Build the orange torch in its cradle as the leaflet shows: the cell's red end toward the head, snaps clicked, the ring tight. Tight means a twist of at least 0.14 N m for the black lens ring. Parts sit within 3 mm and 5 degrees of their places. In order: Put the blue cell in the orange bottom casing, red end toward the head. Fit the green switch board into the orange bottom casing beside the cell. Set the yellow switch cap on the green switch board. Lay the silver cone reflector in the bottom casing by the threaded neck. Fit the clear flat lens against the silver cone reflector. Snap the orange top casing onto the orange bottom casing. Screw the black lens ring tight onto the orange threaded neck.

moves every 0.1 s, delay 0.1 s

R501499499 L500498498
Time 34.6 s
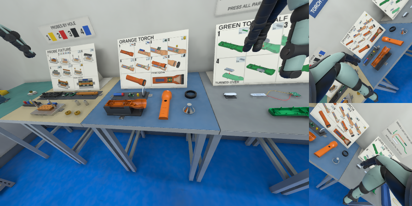C538 R538514288500600500529500596080t513490603i518589604m503590605e595496236 L429505301500600500471500404081t513510603i518411604m503410605e381517256 E519514

Lm500501500
Li498500500m500516499
R500498498 Li497500500m500537488
Li496500500m501547468
Li497500500m502537463
Li498500500m501517472
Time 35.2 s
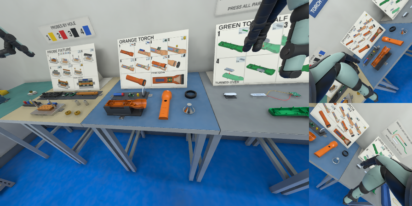C538 R538514288500600500529500596080t513490603i518589604m503590605e595496236 L429504301500600500471500404065t513510603i514411604m504454585e381517256 E519514

hold
Lm500502494
Lm500500496
Rm500499500
Ri498500500m500484499
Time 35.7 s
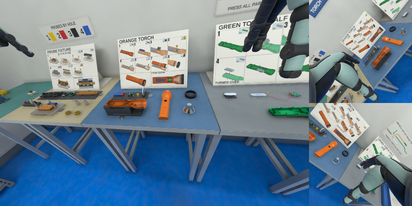C538 R538514288500600500529500596080t513490603i518589604m503590605e595496236 L429504301500600500471500404061t513511603i513411604m505464563e381517256 E519514

Ri496500500m500463488
Ri496500500m501452468
Ri497500500m502463463
Rm501483472
Rm501496487
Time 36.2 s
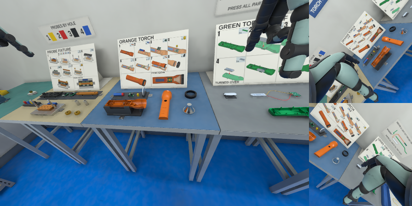C538 R538514288500600500529500596061t513490603i514589604m505538573e595496236 L429504301500600500471500404061t513511603i513411604m505463563e381517256 E519514

Rm500499494
Rm500500496
R501496498m500500497 L501496497
R500490497501500500500e499490494 L500491496501500500500e499491495
R500484496e498479488 L500484495e497483491
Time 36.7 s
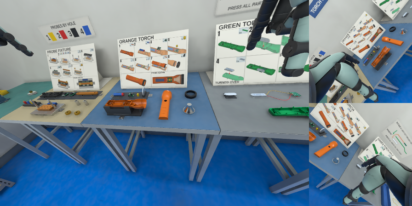C538 R538513288500600500529500596061t513489603i513589604m505537563e595496236 L429504301500600500471500404061t513511603i513411604m505463563e381517256 E519514

R500478494501500500500e498473487 L499478493e496475488
R500475495e497472488 L499475494e496470485
R501473498e495471488 L500472497501500500500e498466483
R501475500e495473490 L501474499e499467485
R501478500e496476492 L501478499e498470486
